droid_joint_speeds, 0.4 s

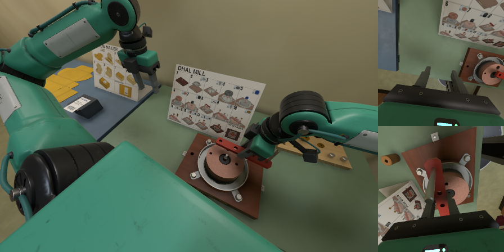R joints 100 27 -92 126 -83 73 7, 395 10 167, 0 24 -97, -100 -4 -1, 29. L joints 137 83 -105 130 113 -107 60, 368 388 289, 5 -1 -100, 17 -99 2, 53. Torso joints 561. Base. Camera 118 45 548, 54 36 -76, 56 -83 0

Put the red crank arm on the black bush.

[-0.01, -0.10, 0.04, 0.03, 0.02, 0.00, -0.05, 1.00, -0.03, 0.19, 0.09, -0.25, -0.09, -0.29, -0.38, 0.51, 0.000, 0.000, 0.000, 0.000]
